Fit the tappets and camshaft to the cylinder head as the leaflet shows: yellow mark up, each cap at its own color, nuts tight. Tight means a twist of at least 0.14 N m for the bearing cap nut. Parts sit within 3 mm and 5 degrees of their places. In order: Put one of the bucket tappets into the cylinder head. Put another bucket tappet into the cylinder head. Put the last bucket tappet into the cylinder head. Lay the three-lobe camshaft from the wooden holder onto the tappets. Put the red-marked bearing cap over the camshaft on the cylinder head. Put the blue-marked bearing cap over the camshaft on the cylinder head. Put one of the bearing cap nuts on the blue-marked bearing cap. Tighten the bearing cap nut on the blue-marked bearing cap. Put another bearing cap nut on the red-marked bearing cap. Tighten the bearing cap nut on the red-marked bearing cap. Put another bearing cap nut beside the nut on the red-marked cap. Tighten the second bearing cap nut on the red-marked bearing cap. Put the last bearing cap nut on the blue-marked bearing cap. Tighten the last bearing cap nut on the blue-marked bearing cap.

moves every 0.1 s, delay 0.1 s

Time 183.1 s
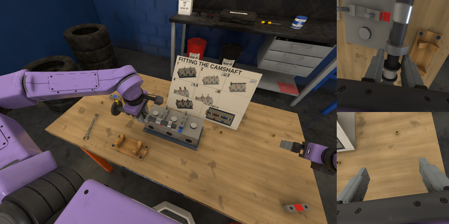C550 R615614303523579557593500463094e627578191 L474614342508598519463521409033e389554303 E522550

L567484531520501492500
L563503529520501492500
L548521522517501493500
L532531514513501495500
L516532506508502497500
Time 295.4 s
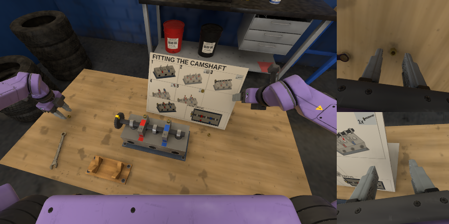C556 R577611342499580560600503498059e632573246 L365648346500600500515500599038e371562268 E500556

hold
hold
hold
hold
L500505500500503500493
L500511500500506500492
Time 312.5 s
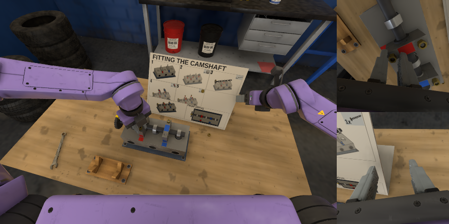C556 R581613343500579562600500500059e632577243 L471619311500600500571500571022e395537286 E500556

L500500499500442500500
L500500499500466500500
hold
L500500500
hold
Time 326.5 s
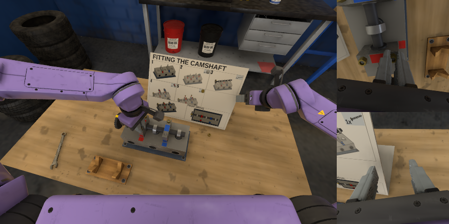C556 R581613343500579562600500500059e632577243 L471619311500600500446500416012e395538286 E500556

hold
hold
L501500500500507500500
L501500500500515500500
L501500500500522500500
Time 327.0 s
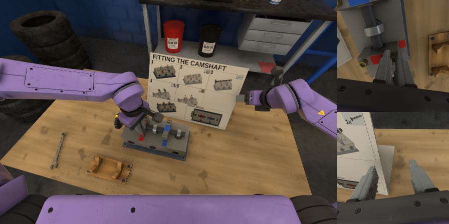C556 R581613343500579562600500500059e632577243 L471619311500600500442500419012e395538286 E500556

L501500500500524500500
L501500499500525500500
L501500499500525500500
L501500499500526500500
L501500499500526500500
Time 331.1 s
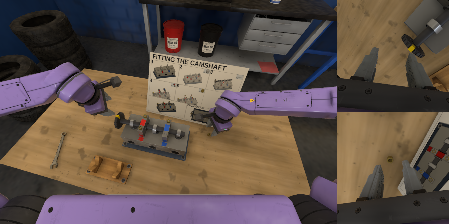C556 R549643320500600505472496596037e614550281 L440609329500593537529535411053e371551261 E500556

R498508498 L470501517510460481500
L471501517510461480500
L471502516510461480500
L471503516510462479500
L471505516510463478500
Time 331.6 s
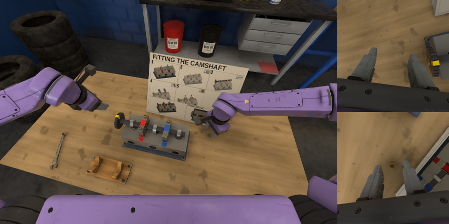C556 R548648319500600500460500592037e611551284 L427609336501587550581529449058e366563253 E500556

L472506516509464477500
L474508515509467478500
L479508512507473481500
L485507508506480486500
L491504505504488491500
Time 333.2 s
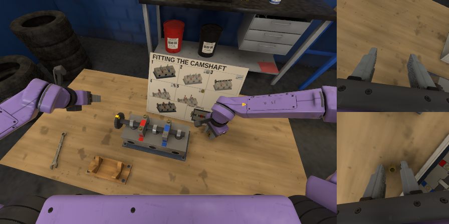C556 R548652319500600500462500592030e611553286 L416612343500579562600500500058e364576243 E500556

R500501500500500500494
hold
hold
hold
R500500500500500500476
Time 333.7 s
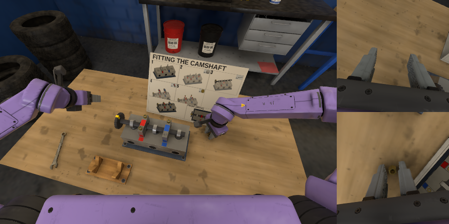C556 R548654319500600500462500592024e611553286 L416612343500579562600500500058e364576243 E500556

hold
hold
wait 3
R499489499500497500500
R497478499500493500500
R491461497500481500500
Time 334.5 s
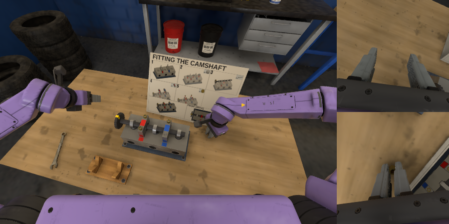C556 R548652319500600500461500592012e611553286 L416612343500579562600500500058e364576243 E500556

R483448495500470500500
R473440492500459500500
R464439490500454500500
R455443487500451500500
R448448485500450500500
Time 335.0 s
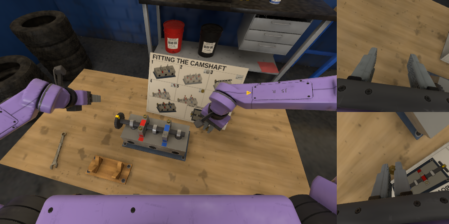C556 R540632317500600501425499566012e609544282 L416612343500579562600500500058e364576243 E500556

R442454483499450500500
R437460482499450500500
R433468481499450500500
R430475481500450500500
R430483480500452500500
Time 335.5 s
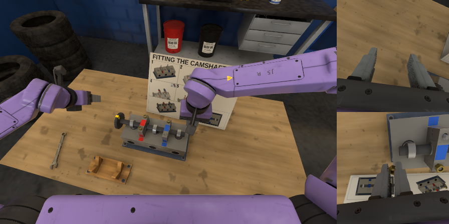C556 R517616311500600501400500506012e595534288 L416612343500579562600500500058e364576243 E500556

R434491481500455501500
R449502485499466501500
R467510491499478501500
R484511495
R494508498
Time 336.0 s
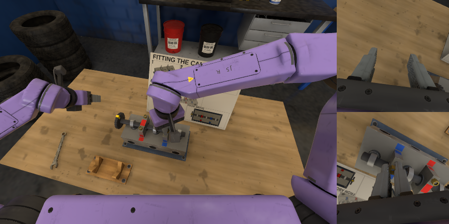C556 R498614305501600500408501460012e576532295 L416613343500579562600500500058e364576243 E500556

hold
hold
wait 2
R500501501
R499502501
R499504501
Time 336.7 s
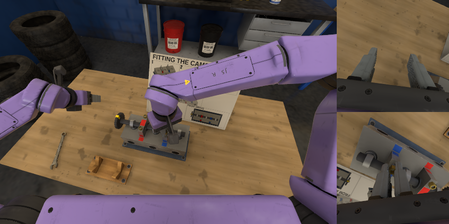C556 R496616305500600500410500456012e574533296 L416612343500579562600500500058e364576243 E500556

R499505501
R500505500
R500505500
R500504500
R500504500
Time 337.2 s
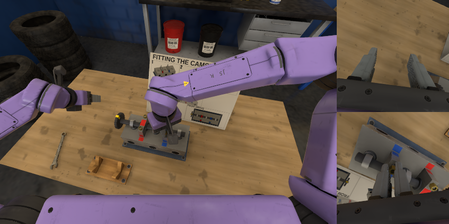C556 R495617305500600500410500457012e574533297 L416612343500579562600500500058e364576243 E500556

R500504500
hold
R500500500
hold
hold
hold
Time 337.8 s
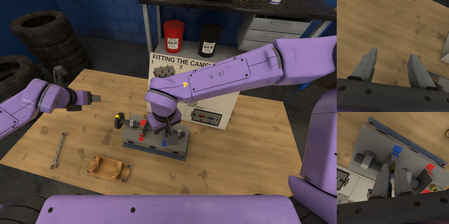C556 R495618305500600500410500456012e574534297 L416612343500579562600500500058e364576243 E500556

hold
hold
R500500500500524500500
R500500500500548500500
R500500500500569500500
R500500500500577501500
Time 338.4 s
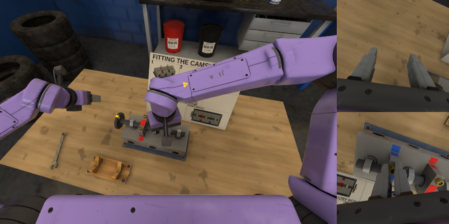C556 R495618305500600500402500483012e573534297 L416612343500579562600500500058e364576243 E500556

R500500500500579501500e498494496
R500500500500580501500
R500500500500581501500
R500500500500581500500
R500500500500581500500
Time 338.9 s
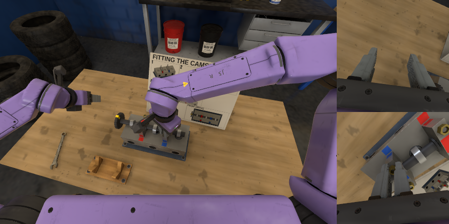C556 R495618305500600500437500577012e573532296 L416612343500579562600500500058e364576243 E500556

R499500500500581500500
R499500501500582500500e495492495
R499500501500582500500
R499500501500582500500
R500500501500581500500
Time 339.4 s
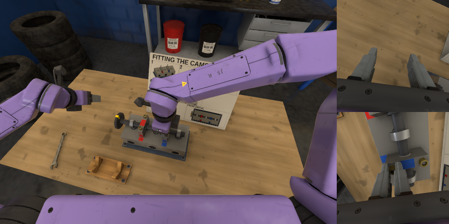C556 R495618305500600500539500592012e571530295 L416612343500579562600500500058e364576244 E500556

R500500501500581500500e494490493
R500500501500581500500
R500500501500581500500
R500500501500582500500
R500500501500582500500e491488490
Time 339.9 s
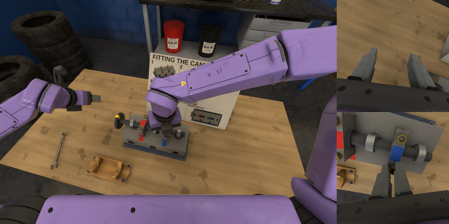C556 R495618305499600500600501509012e570526293 L416613343500579562600500500058e364576244 E500556

R500500501500582500500
R500500501500581500500
R500500501500581500500
R500500501500581500500e486486486
R500500501500577500500
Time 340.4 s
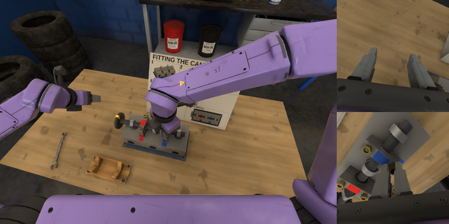C556 R495618305499600500554501416012e567522289 L416613343500579562600500500058e364576243 E500556

R500500501500557500500
R500500501500530499510
R500500501500491499500
R501500500500458499500
R501500500500434500500
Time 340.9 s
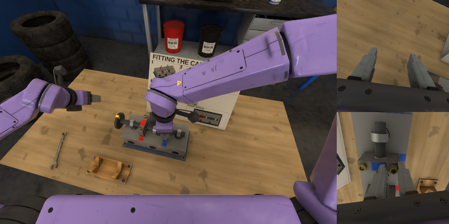C556 R495618305500600501506501400022e563518285 L416613343500579562600500500058e364576243 E500556

R501500500500423500500e512513512
R501500500500420500500
R500500500500419500500
R500500500500419500500
R500500500500418500500e507511509
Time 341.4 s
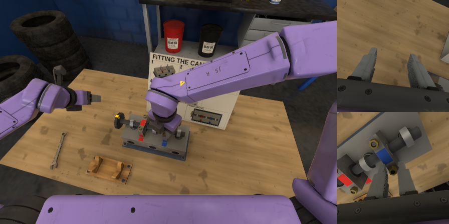C556 R495618305500600500582500443022e568523290 L416612343500579562600500500058e364576243 E500556

R500500500500418500500
R500500500500418500500
R500500500500419500500
R500500500501419500500
R500500500501419500500e504507505
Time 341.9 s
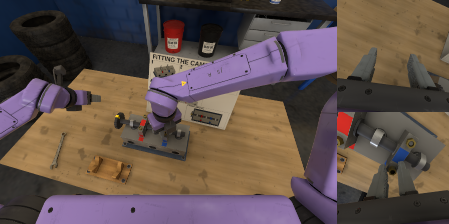C556 R495618305500600500583500556022e571527293 L416612343500579562600500500058e364576243 E500556

R500500500500418500500
R500500500500418500500
R500500500500418500500
R500500500500419500500
R500500500500419500500e502505503
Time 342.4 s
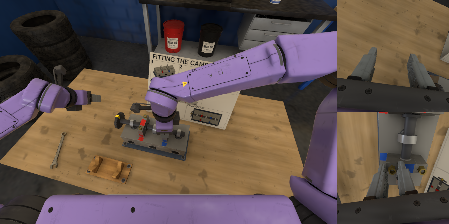C556 R495618305500600500489500599022e572531295 L416612343500579562600500500058e364576243 E500556

R500500500500418500500
R500500500500418500500
R500500499500418500500
R500500499500419500500
R501500500500419500500e501503502
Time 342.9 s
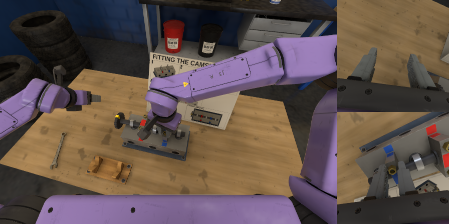C556 R495618305500600500411500546022e573533297 L416612343500579562600500500058e364576243 E500556

R501500500500422500500
R500500500500442500500
hold
hold
hold
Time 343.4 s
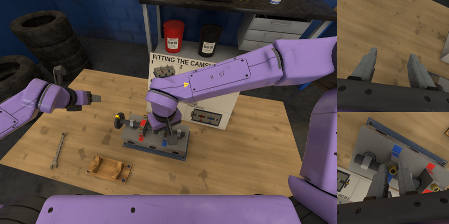C556 R495618305500600500409500458022e574534298 L416612343500579562600500500058e364576243 E500556

hold
hold
R500500500500524500478
R500500500500548500500
R501500500500569500500
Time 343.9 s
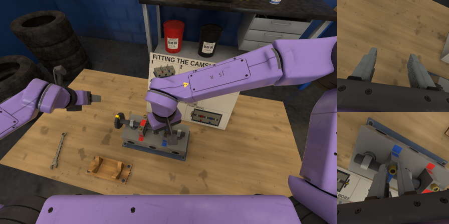C556 R495618305500600500407500464013e574534298 L416612343500579562600500500058e364576243 E500556

R500500500500577500500e497494497
R500500500500580500500
R500500500500581500500
R500500500500582500500
R500500500500582500500
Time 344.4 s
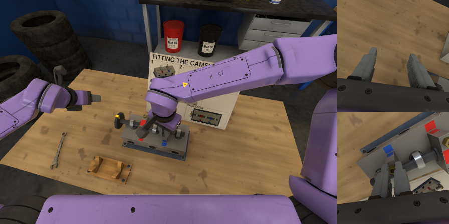C556 R495619305500600500421500561012e573533297 L416613343500579562600500500058e364576243 E500556

R500500500500582500500e496493495
R499500500500582500500
R499500500500582500500
R499500501500582500500
R499500501500581500500
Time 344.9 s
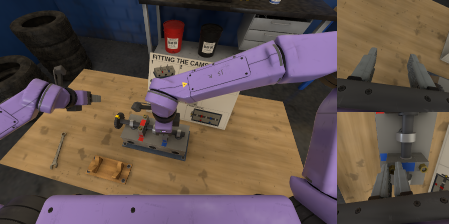C556 R495618305500600500518500598012e572530295 L416612343500579562600500500058e364576243 E500556

R499500501500581500500e495491494
R499500501500581500500
R499500501500582500500
R500500501500582500500
R500500502500582500500e493489491
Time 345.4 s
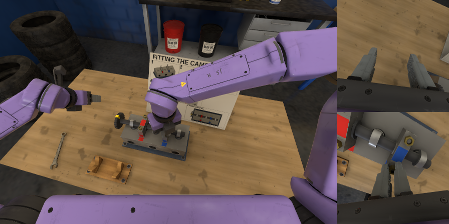C556 R495618305500600500595500530012e570527294 L416612343500579562600500500058e364576244 E500556

R500500502500582500500
R500500502500582500500
R500500502500582500500
R501500501500581500500e489486488
R501500501500582500500
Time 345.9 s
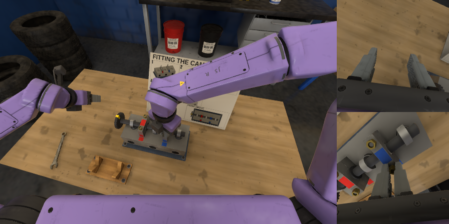C556 R495618305500600500578500437012e568523290 L416612343500579562600500500058e364576244 E500556

R501500501500578500500
R501500501500558500500
R501500501500530499510
R501500501500490499500
R501500501500457499500
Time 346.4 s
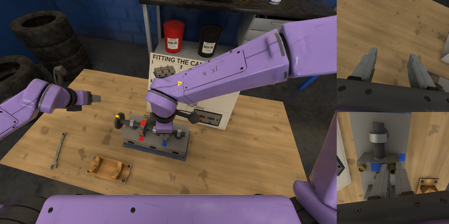C556 R495619305500600500498500400022e564519286 L416613343500579562600500500058e364576243 E500556

R500500500500434500500e510511510
R500500500500423500500
R500500499500419500500
R500500500500419500500
R500500500500419500500e508511509
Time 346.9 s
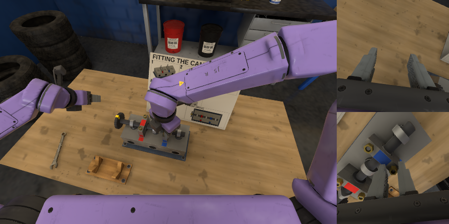C556 R495618305500600500576500434022e567523289 L416612343500579562600500500058e364576243 E500556

R500500500500419500500
R500500500500418500500
R500500500500418500500
R501500500500418500500e506508507
R501500500500418500500
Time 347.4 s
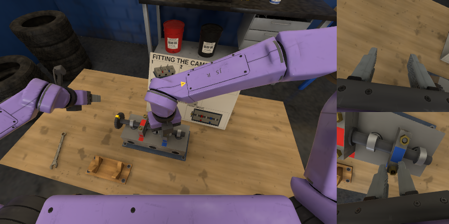C556 R495618305500600500593500537022e570527293 L416612343500579562600500500058e364576243 E500556

R500500500500418500500
R500500499500419500500
R500500500500419500500
R500500500500419500500e504506503
R500500500500418500500
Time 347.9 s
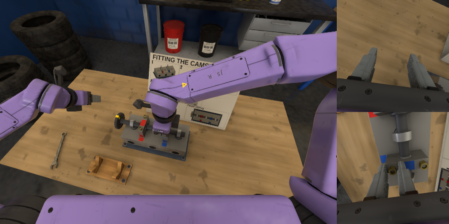C556 R495619305500600500511500599022e572531296 L416613343500579562600500500058e364576243 E500556

R500500500500418500500
R500500500500418500500
R500500500500419500500
R500500500500419500500e502503502
R500500500500418500500
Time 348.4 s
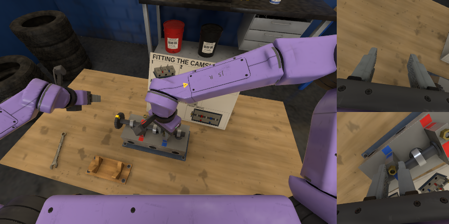C556 R495618305500600500417500555022e573533297 L416612343500579562600500500058e364576243 E500556

R500500500500418500500
R500500500500422500500
R501500500500443500500
R501500500500466500500
hold
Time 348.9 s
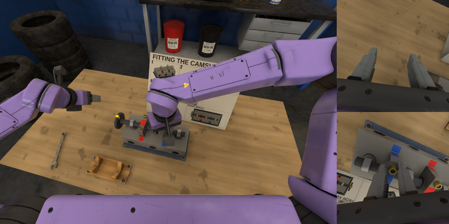C556 R495619305499600500408499462022e574535298 L416612343500579562600500500058e364576243 E500556

hold
hold
hold
R500500500500525500478
R500500500500549500500
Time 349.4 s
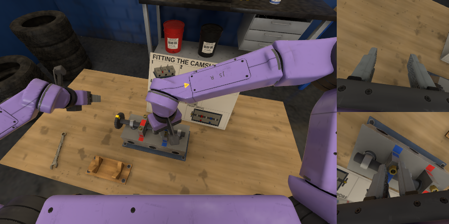C556 R495619305500600500411500454022e574535298 L416612343500579562600500500058e364576243 E500556

R500500500500570499500e497494497
R500500500500578500500
R500500500500580500500
R500500500500581500500
R500500500500581500500e497494496
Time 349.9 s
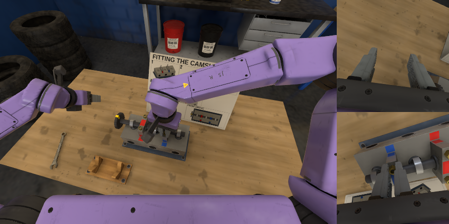C556 R495619305500600500406500533012e573533297 L416612343500579562600500500058e364576243 E500556

R500500500500582500500
R500500500500582500500
R500500500500582500500
R500500500500582501500e497493496
R499500501500582501500
